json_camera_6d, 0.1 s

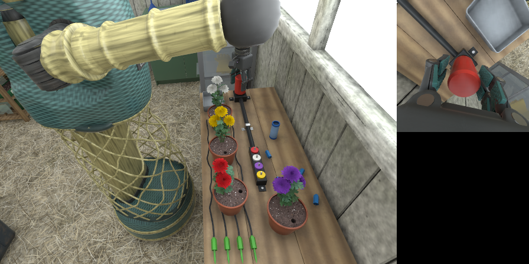R 199 -230 1012, 9 70 71, -51 -58 64, 66. Camera 657, -9 -71 -70
{"arm": {"position": [0.199, -0.230, 1.012], "rotation": [-0.858, 0.417, -0.301, -0.506, -0.578, 0.640], "gripper": 0.066}}

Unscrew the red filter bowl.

{"arm": {"position": [0.199, -0.230, 1.012], "rotation": [-0.993, 0.121, 0.009, -0.079, -0.703, 0.707], "gripper": 0.066}}
